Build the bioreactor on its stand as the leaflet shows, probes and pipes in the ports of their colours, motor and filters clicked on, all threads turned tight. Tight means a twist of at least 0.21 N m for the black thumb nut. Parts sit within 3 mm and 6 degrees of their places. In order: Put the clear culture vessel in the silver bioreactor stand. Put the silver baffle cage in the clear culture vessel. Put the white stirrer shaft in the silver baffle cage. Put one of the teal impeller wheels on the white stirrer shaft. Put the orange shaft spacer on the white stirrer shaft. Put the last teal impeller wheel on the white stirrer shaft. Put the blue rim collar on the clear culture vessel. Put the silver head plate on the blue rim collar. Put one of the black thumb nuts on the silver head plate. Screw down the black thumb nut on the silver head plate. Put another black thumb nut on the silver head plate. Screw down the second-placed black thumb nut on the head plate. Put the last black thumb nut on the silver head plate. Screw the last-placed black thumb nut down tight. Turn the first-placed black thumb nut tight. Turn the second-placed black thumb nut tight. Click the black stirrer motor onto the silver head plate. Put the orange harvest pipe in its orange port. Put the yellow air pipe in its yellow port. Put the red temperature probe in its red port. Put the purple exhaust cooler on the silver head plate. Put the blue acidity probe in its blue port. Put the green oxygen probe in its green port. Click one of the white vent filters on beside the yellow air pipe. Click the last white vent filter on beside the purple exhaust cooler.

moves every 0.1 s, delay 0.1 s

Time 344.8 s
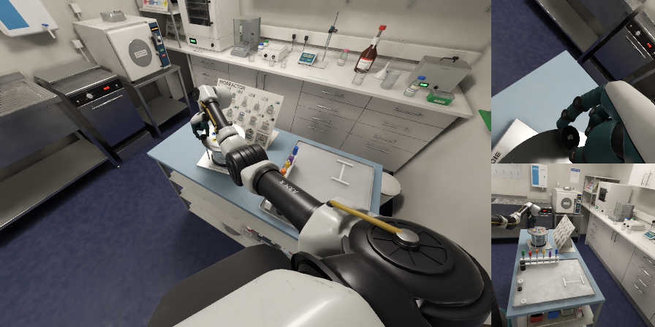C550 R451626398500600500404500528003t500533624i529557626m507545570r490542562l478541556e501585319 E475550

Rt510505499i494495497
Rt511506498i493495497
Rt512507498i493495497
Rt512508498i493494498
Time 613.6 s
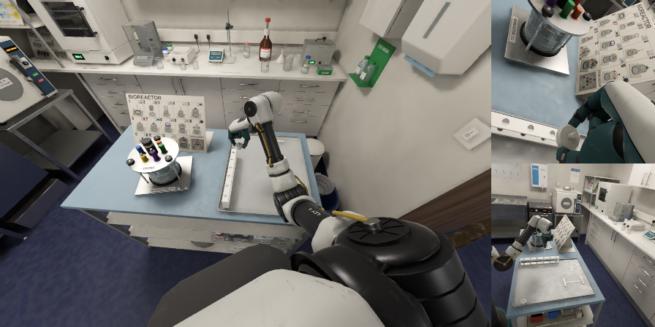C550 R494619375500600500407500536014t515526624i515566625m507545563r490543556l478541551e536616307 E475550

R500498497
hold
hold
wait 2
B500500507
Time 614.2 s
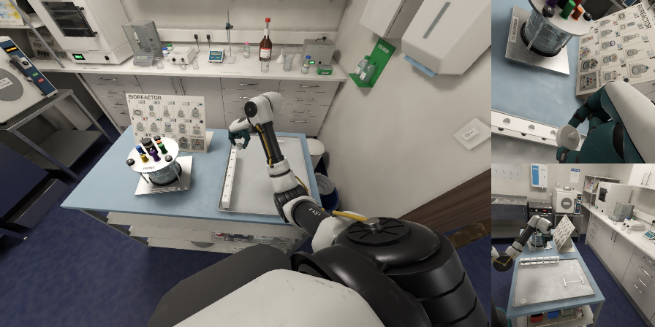C550 R494619375500600500407500536014t515526624i515566625m507545563r490543556l478541551e536616307 E475550

B500500520
B500500535
B500500548
R499499499 B500500559
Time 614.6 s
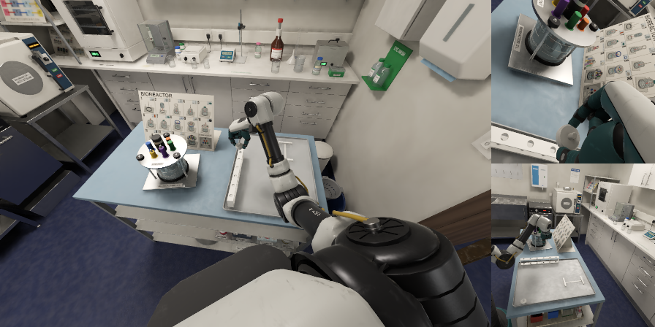C550 R494619375500600500407500536014t515526624i515566625m507545563r490543556l478541551e537616306 E475550

B500500567
B500500573
B500500575
B500500572
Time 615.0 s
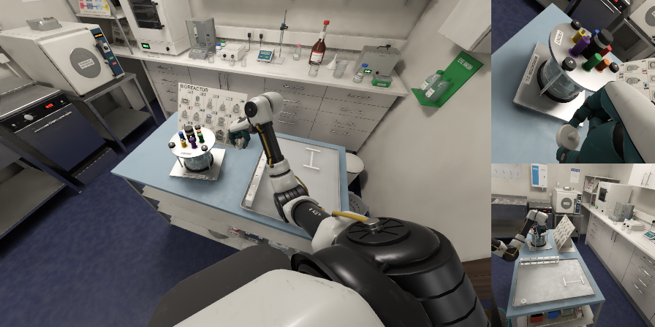C550 R494619375500600500407500536014t515526624i515566625m507545563r490543556l478541551e538616306 E475550

B500500568
Rt503537484 B500500560
R500498498500501501500 B500500551
B500500537
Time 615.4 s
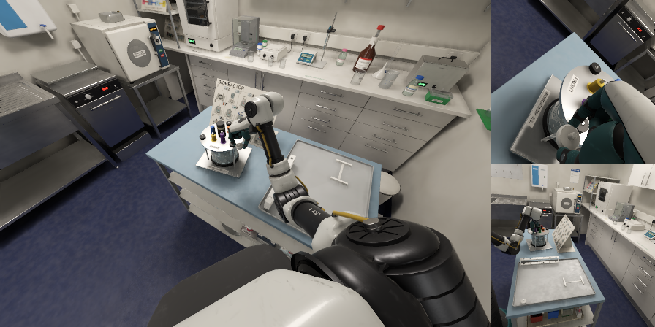C550 R494619375500600500407500536014t514526624i515566625m507545563r490543556l478541551e537616306 E475550

B500500523
hold
hold
R498497499500501500500 B500500500
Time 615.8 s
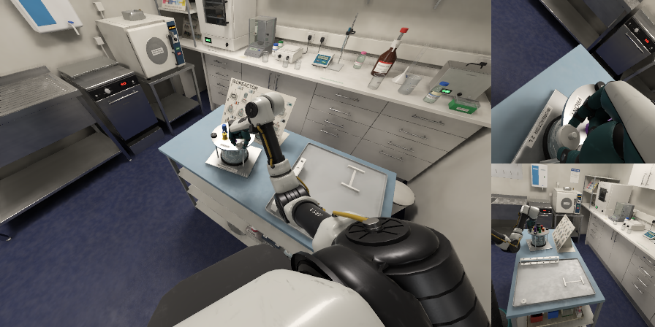C550 R494619375499600500407499537014t514526624i515567625m507545563r490543556l478541551e537616307 E475550

R492492504500505500500
R485485510500509501500
R478478517501514501500
R475475522501517501500
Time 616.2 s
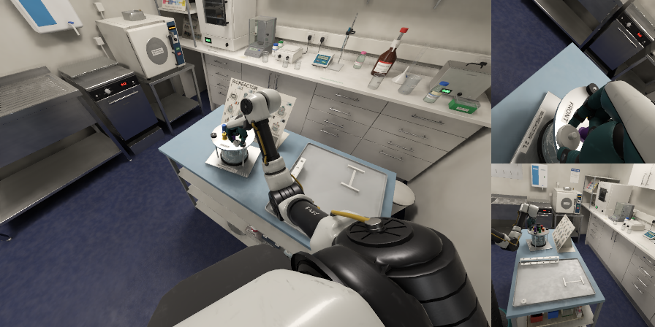C550 R490616378498600500410499545014t514526624i515567625m507545563r490543556l478541551e532615308 E475550

R474475524501517500500
R477478526501516500500
R480483527501515501500
R484489527501513501500
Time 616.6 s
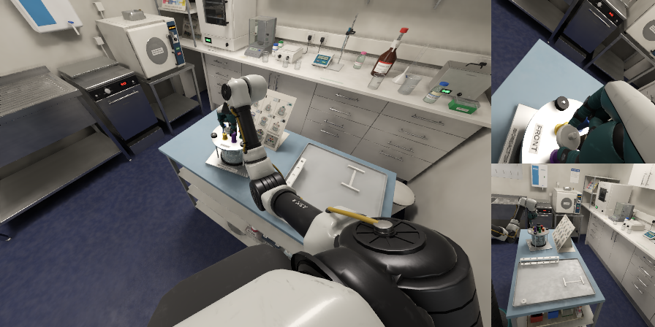C550 R481607389497600501423498564014t514526624i515567625m507545563r490543556l478541551e518607312 E475550

R487497523501511500500
R489504518501509500500
R493510510
R497514503501502500500
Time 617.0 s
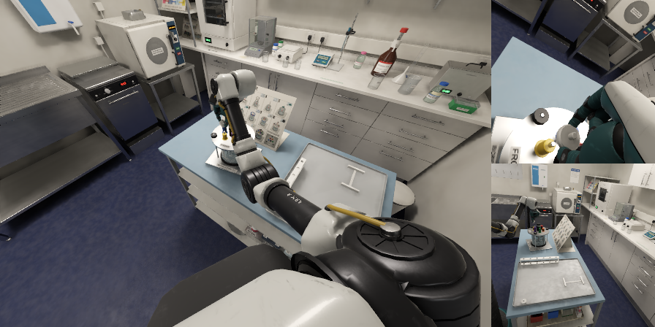C550 R476607398497600501433497574014t514526624i515567625m507545563r490543556l478541551e511600315 E475550

R499513499
R499510498
R499505498
hold
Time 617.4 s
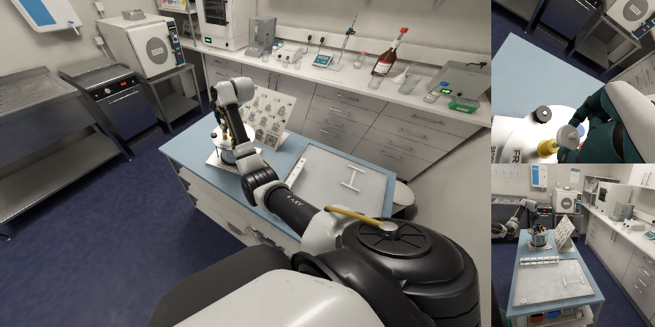C550 R476612398497600502434497575014t514526624i515567625m507545563r490543556l478541551e511602313 E475550

hold
R500498499
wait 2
R501500498
R502501498
hold
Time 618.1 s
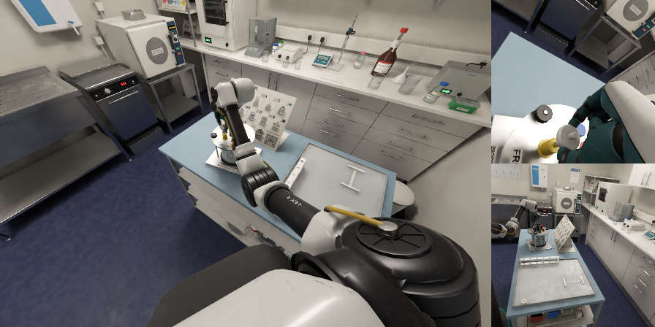C550 R476613398497600502434496575014t514526624i515567625m507545563r490543556l478541551e512603313 E475550

R500500499
R499501499
R499503498
R500504498
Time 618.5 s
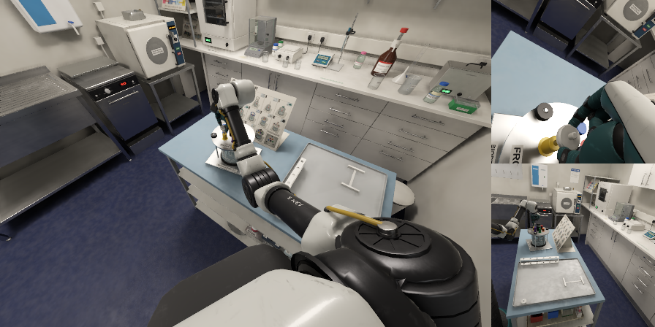C550 R476614398497600502434496575014t514526624i515567625m507545563r490543556l478541551e512603313 E475550

R500503498
R500503499
R499503499
R499504499
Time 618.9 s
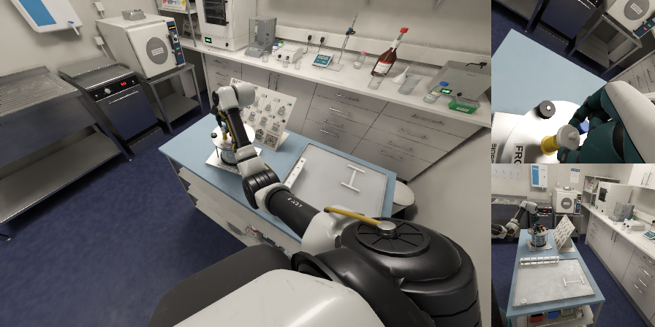C550 R476616398497600502434496575014t514526624i515567625m507545563r490543556l478541551e512604312 E475550

R499504498
R500504498
R500498499
R499498499
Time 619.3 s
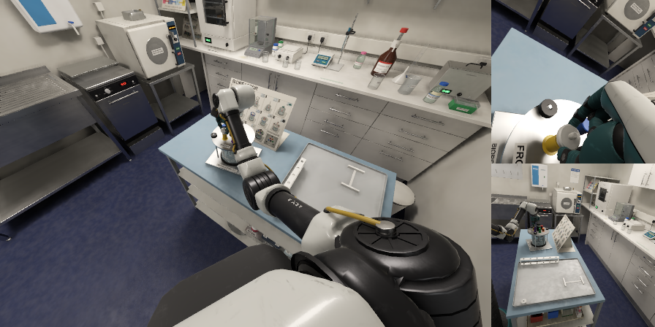C550 R476617399497600502434496575014t514527624i515567625m507545563r490543556l478541551e513605312 E475550

hold
hold
hold
hold
hold
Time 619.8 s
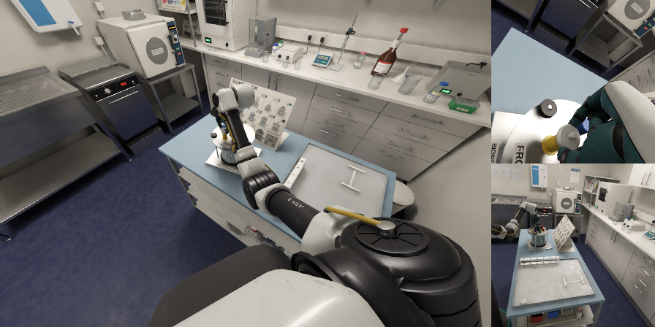C550 R476617399497600502434496575014t514527624i515567625m507545563r490543556l478541551e512605312 E475550

R500500498
R500502498
R500504498
R500505498
R500507498499500500500
R500509498
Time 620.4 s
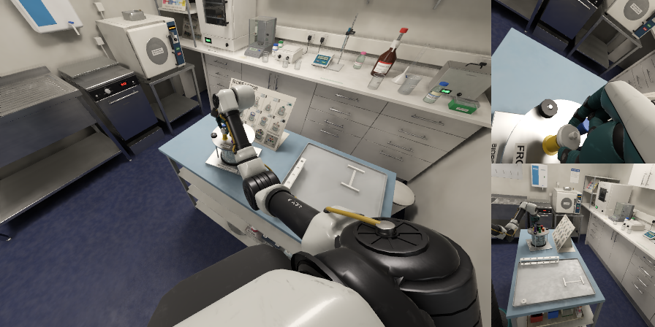C550 R476618399497600503434496575014t514527624i515567625m507545563r490543556l478541551e513605312 E475550

R500510499
R500512499
R500514498
R499515498
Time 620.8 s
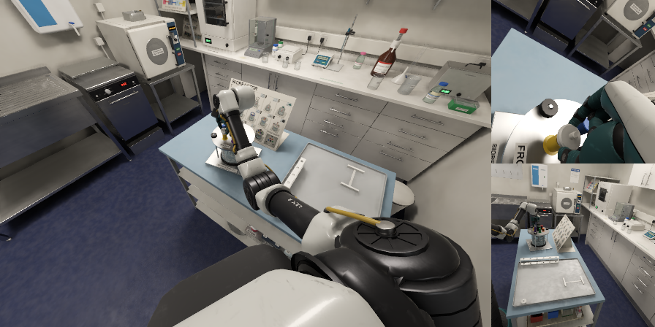C550 R476618399496600503434495575014t514527624i515567625m507545563r490543556l478541551e513605313 E475550

R499517499t505535485
R499518499
R499500501499500500500
R499499500
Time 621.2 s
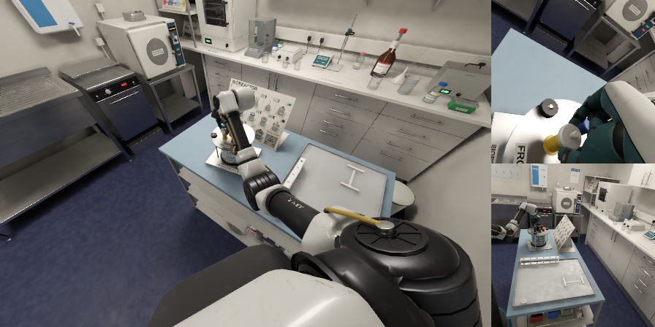C550 R476619400496600503434495575014t513527624i515567625m507545563r490543556l478541551e513606313 E475550

R499501500
R500501498500500499500
hold
hold
